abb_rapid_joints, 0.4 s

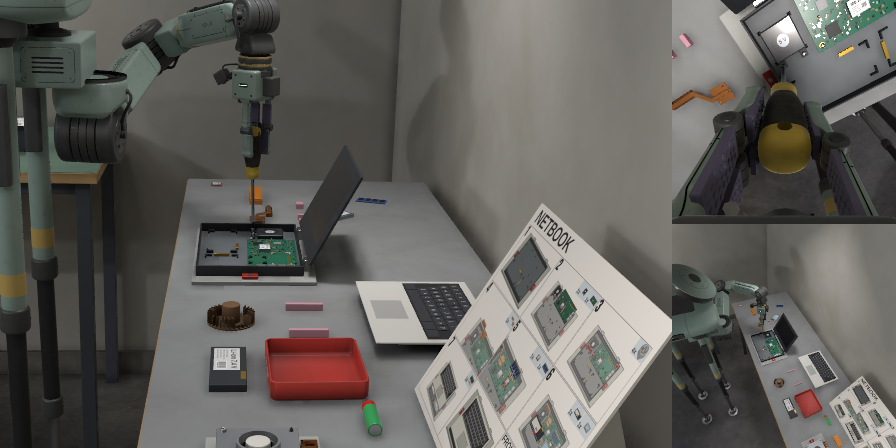R joints -81 106 58 129 -124 -102 -26, 523 56 187, 0 0 -100, -52 -86 0, 31. Torso joints 599. Base. Camera 486 -1881 592, 10 96 -28, 99 -9 4
MoveAbsJ [-81.0,106.4,58.0,129.4,-123.8,-102.3,-25.9], vmax, fine, tool0;
g_MoveTo 30.8;
Set_torso [598.5];
Set_base [0.0,0.0,0.0];

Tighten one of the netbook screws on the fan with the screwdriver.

MoveAbsJ [-80.8,105.9,58.0,129.2,-123.4,-102.8,24.0], vmax, fine, tool0;
g_MoveTo 21.3;
Set_torso [597.2];
Set_base [0.1,0.1,0.0];
